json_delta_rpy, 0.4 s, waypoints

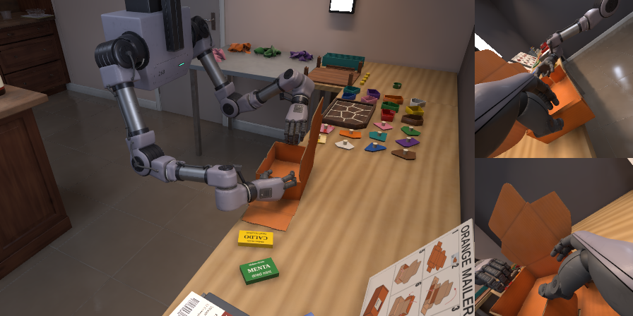R 573 -102 903, -7 98 -18, 99 9 11, 60, tips 17 11 125, 24 86 125, 5 84 125, -11 40 65, -27 38 58. L 523 126 918, 6 -21 -98, -15 97 -21, 26, tips 14 -26 124, 22 -67 125, 5 -67 125, -13 -68 122, -33 -69 109. Base. Camera 900 -1032 1551, -40 76 -51, 89 46 0

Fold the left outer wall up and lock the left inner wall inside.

{"right": {"position": {"x": -2.3, "y": -0.5, "z": -7.3}, "rotation": {"roll": 0.1, "pitch": 1.4, "yaw": 0.0}, "grip": 0.65, "thumb": {"thumb_x": -2.5, "thumb_y": -2.1, "thumb_z": -0.2}, "index": {"index_x": -0.1, "index_y": 0.2, "index_z": 0.0}, "middle": {"middle_x": 0.0, "middle_y": 1.5, "middle_z": 0.1}, "ring": {"ring_x": -0.1, "ring_y": 0.0, "ring_z": 0.1}, "little": {"little_x": 0.0, "little_y": 0.0, "little_z": 0.1}}, "left": {"position": {"x": 7.4, "y": 9.5, "z": -14.6}, "rotation": {"roll": -0.2, "pitch": -1.5, "yaw": -1.3}, "thumb": {"thumb_x": 0.0, "thumb_y": 0.8, "thumb_z": 0.0}, "index": {"index_x": 0.2, "index_y": 0.1, "index_z": 0.0}, "middle": {"middle_x": 0.0, "middle_y": 0.1, "middle_z": 0.0}, "ring": {"ring_x": 0.0, "ring_y": 0.1, "ring_z": 0.0}, "little": {"little_x": 0.3, "little_y": -0.3, "little_z": 0.0}}, "base": {"forward": 0.0, "left": 0.1, "turn_left": 0.0}}
